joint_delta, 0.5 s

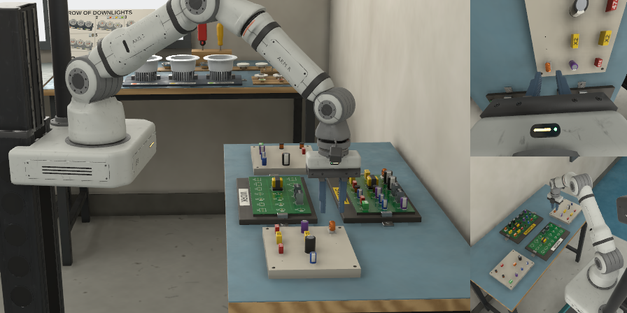R joints 24 54 76 0 51 57, 661 -265 76, 1 0 -100, -99 -15 -1, 29. Torso joints 546. Base. Camera 671 -1866 680, -13 95 -29, 99 13 -1

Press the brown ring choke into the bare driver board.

R503511490499497498500
